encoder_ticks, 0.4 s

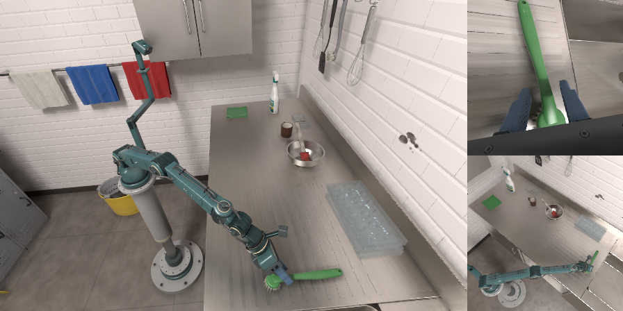R joints 43 66 41 -9 32 -47, 604 -516 946, 55 -34 -76, 6 -90 44, 41. Camera 478 -807 1647, 1 78 -62, 100 -6 -7
2541,2804,2518,1944,2412,1515,41

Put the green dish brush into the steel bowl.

2538,2860,2428,1944,2445,1522,41
